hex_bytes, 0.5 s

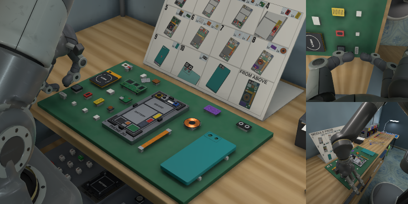R -248 646 1050, 0 100 0, -71 0 -71, 13, tips 0 -19 158, 30 125 157, 0 17 160, -30 125 157. Base. Camera 692, -1 55 83, 100 2 0

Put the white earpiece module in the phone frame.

7FD7FF88580080381FE99800800800800800800800800800800800800800800800
